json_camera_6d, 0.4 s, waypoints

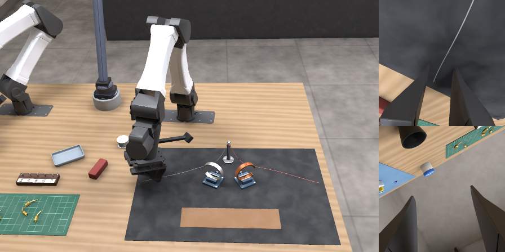R -656 -10 1242, 19 90 -39, 93 -29 -21, 75. L -95 143 1176, -18 79 58, 39 60 -70, 32. Camera 870, -4 -77 -63
{"right": {"position": [-0.656, -0.010, 1.242], "rotation": [0.303, 0.322, 0.897, 0.934, -0.286, -0.213], "gripper": 0.075}, "left": {"position": [-0.095, 0.143, 1.176], "rotation": [0.905, -0.103, 0.414, 0.388, 0.601, -0.699], "gripper": 0.032}}

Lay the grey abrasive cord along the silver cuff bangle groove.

{"right": {"position": [-0.656, -0.010, 1.242], "rotation": [0.303, 0.322, 0.897, 0.934, -0.286, -0.212], "gripper": 0.075}, "left": {"position": [-0.094, 0.146, 1.178], "rotation": [0.903, -0.114, 0.415, 0.397, 0.592, -0.701], "gripper": 0.032}}
